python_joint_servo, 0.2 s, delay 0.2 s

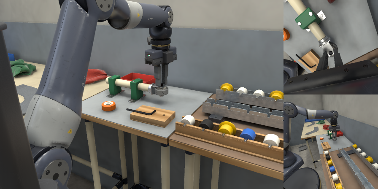R joints 41 38 58 0 83 108, 459 -352 87, 0 0 -100, 50 -87 0, 20. Torso joints 320. Base. Camera -385 -153 384, 92 -14 -37, -16 -99 -5
arm.servo_j([0.724, 0.667, 1.021, 0.000, 1.455, 1.894])
arm.gripper.move(0.020)
torso.move(0.320)
base.move(0.000, 0.000, 0.000)

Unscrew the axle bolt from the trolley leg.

arm.servo_j([0.722, 0.669, 1.018, -0.005, 1.457, 2.773])
